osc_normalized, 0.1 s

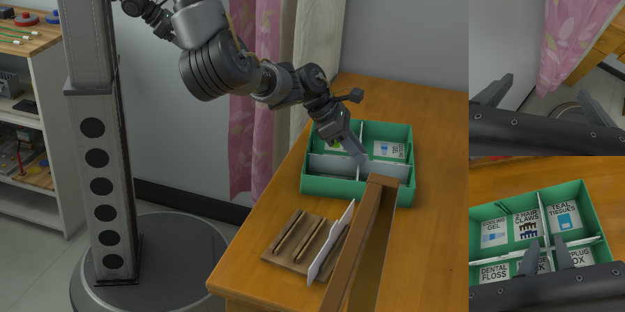R 505 -311 826, 62 -19 -76, -29 -96 0, 26. L 129 363 831, 77 -4 -64, -6 -100 -2, 110. Base. Camera 149 -1378 1526, 6 84 -54, 100 -7 0

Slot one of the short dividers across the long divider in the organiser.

[-0.028, -0.034, 0.066, -0.001, -0.001, 0.049, 0.53, 0.000, 0.000, 0.000, 0.000, 0.000, 0.000, -1.00, 0.000, 0.000, 0.000]
